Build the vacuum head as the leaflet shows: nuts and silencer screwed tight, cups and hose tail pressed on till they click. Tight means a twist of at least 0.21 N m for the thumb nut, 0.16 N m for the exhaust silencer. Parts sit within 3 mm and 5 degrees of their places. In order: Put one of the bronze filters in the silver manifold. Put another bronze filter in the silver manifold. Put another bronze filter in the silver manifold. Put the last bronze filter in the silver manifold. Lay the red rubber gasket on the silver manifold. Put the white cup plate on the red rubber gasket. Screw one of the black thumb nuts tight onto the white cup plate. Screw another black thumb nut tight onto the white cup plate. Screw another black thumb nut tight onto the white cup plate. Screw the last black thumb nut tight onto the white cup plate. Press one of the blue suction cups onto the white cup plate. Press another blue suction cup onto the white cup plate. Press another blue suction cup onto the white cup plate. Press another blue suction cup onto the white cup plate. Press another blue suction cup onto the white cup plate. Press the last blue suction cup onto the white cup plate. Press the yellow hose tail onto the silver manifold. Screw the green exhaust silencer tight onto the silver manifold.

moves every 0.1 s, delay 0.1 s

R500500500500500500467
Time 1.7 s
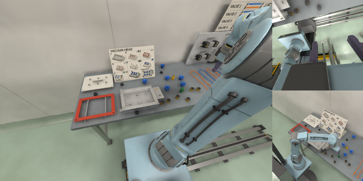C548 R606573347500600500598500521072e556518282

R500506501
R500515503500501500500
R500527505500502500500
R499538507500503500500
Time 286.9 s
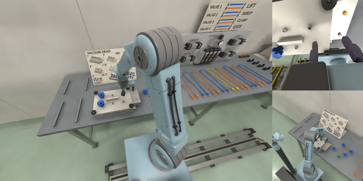C548 R486630359499600500595501531059e516527305

R546506523500499499500
R545507523
R544509522501499500500
R543512522
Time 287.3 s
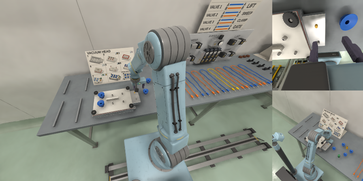C548 R503633368500600500595500532059e521527310

R533516516500499500500
R522519511
R511516505e497507512
R503511502e495505507
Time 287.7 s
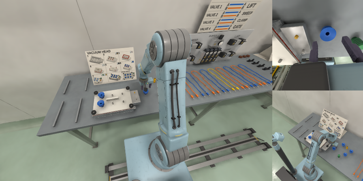C548 R516641375499600500594501533059e525531318

R499507500
R500504500
hold
hold
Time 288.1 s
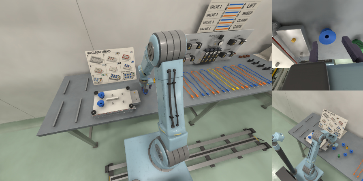C548 R516643375500600500594500533059e525532320

R500500500
hold
R500502500
R500509500
R501517499
R501517499
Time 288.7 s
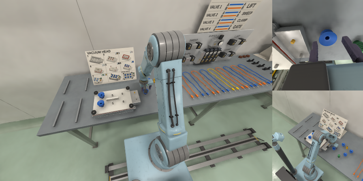C548 R517647375500600500594500533059e524534322

R501512499
R501507500
R502503501
hold
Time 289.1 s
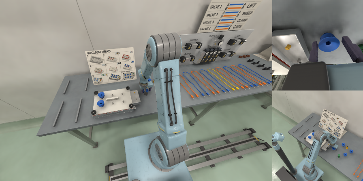C548 R517650375500600500594500533059e524535324

hold
R500500500500500500480
hold
hold
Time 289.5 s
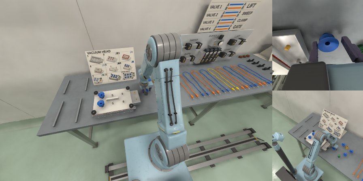C548 R517650375500600500594500533054e524535324

hold
hold
hold
hold
R501499501500500500490
